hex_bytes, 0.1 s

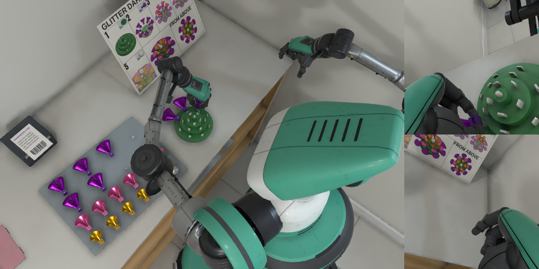R 362 905 714, 1 100 0, -59 1 81, 52, tips 15 1 125, 15 92 126, 6 43 74, -10 40 66, -22 39 59. L 69 1087 654, 2 100 8, -97 0 23, 2, tips 15 -34 124, 16 -58 125, 7 -45 63, -10 -42 56, -22 -42 51. Camera 1938, 7 89 44, 100 -8 0

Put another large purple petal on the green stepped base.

80080080080080080076580080080080080080080080080080080080080080080080380080C7FA81D802FFF800800800800800800800800800800800800800800800
